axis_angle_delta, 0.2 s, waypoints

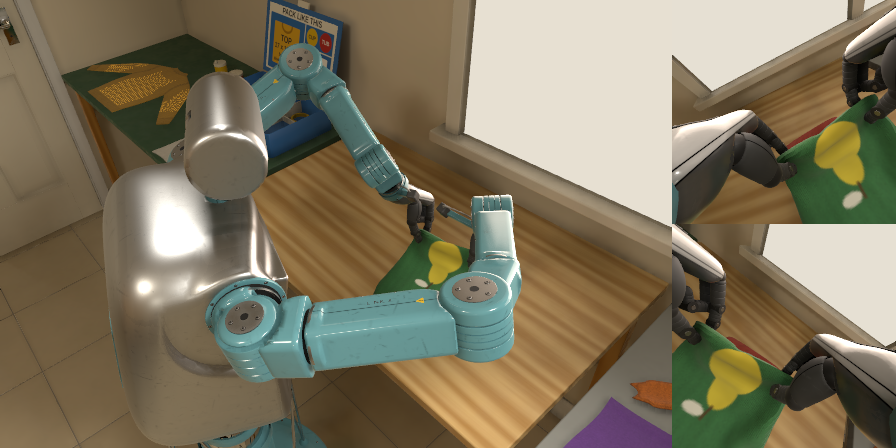R 572 -56 168, -24 12 -96, 88 45 -16, 0, tips 17 38 123, 16 58 124, 6 45 63. L 511 64 169, -2 -30 -95, -88 -45 16, 0, tips 13 -36 123, 16 -56 124, 7 -44 63. Base. Camera 55 -758 989, 23 73 -64, 93 -35 -7

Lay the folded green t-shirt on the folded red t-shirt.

right position: 2.8 1.4 -3.4; rotation: -0.41 0.05 -0.91 0.1; gripper: 0.0; thumb: 0.0 0.6 -0.2; index: 0.1 -0.6 -0.2; middle: 0.0 -0.1 0.1
left position: 2.9 1.5 -3.4; rotation: -0.97 0.24 0.04 0.4; thumb: 0.3 -0.7 -0.2; index: 0.1 0.7 -0.3; middle: 0.0 0.0 0.0
base: 0.0 0.0 0.0
